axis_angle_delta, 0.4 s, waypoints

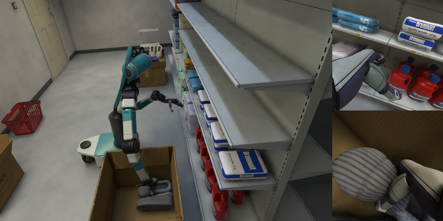R 252 -429 54, 19 -18 -97, 5 98 -17, 90, tips 15 -8 122, 21 98 121, 4 95 123, -12 96 119, -28 103 97. L 515 10 538, 44 -66 -60, -85 -52 -6, 93, tips 15 10 122, 21 -103 119, 4 -105 123, -13 -106 119, -28 -102 98. Camera 384 -1525 1559, 2 83 -56, 100 -6 -6

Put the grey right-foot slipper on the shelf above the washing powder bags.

right position: -0.2 -0.3 8.8; rotation: 0.93 -0.10 -0.37 0.5; gripper: 7.4; thumb: 0.0 2.0 0.3; index: 0.0 -1.3 0.3; middle: 0.0 -0.9 0.0; ring: 0.0 -0.6 0.0; little: 0.0 0.0 0.0
left position: 0.0 -0.1 0.0
